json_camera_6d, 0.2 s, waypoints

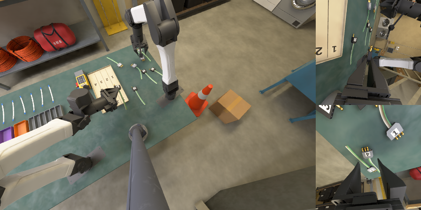R -116 -366 754, -7 14 99, -96 27 -11, 49. L -223 -87 571, 66 -44 60, 33 -55 -77, 8. Camera 619, 0 -36 -93
{"right": {"position": [-0.116, -0.366, 0.754], "rotation": [0.280, 0.953, -0.117, -0.957, 0.267, -0.111], "gripper": 0.049}, "left": {"position": [-0.223, -0.087, 0.571], "rotation": [-0.670, -0.710, 0.216, 0.332, -0.548, -0.768], "gripper": 0.008}}

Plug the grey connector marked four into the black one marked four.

{"right": {"position": [-0.115, -0.359, 0.773], "rotation": [0.282, 0.953, -0.112, -0.956, 0.270, -0.113], "gripper": 0.049}, "left": {"position": [-0.222, -0.087, 0.570], "rotation": [-0.670, -0.710, 0.216, 0.332, -0.548, -0.768], "gripper": 0.000}}
